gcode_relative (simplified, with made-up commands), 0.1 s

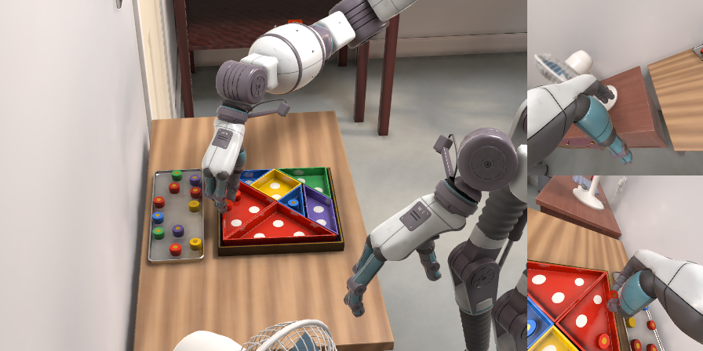R 679 -190 73, 4 2 -100, 77 64 4, 8, tips 21 37 153, 24 76 155, 9 55 83. L 590 317 247, 0 0 -100, -100 0 0, 119, tips 21 13 152, 30 -130 154, 6 -130 154. Base. Camera 1117 1041 1132, -31 -73 -61, -91 40 -1

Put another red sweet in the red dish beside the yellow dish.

T1 G91 G1 X-4.3 Y3.5 Z-1.7 A0.0 B0.1 C-0.3 S0.0
